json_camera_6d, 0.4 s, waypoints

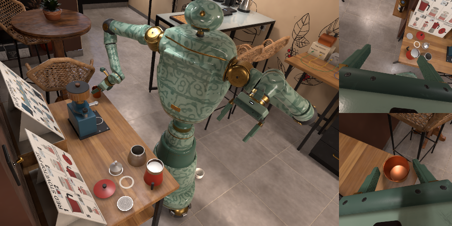R -485 -162 1574, -78 31 54, 28 -60 75, 77. L 224 53 838, -63 77 13, -63 -59 51, 110. Base. Camera 1005, 14 -76 -63
{"right": {"position": [-0.485, -0.162, 1.574], "rotation": [-0.555, -0.737, -0.385, 0.281, -0.602, 0.747], "gripper": 0.077}, "left": {"position": [0.224, 0.053, 0.838], "rotation": [-0.466, -0.237, -0.853, -0.626, -0.592, 0.507], "gripper": 0.110}, "base": [0.000, 0.000, 0.000]}

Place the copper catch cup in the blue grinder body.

{"right": {"position": [-0.486, -0.159, 1.577], "rotation": [-0.558, -0.737, -0.383, 0.280, -0.601, 0.749], "gripper": 0.077}, "left": {"position": [0.224, 0.053, 0.838], "rotation": [-0.466, -0.235, -0.853, -0.626, -0.593, 0.506], "gripper": 0.110}, "base": [0.000, 0.000, 0.001]}
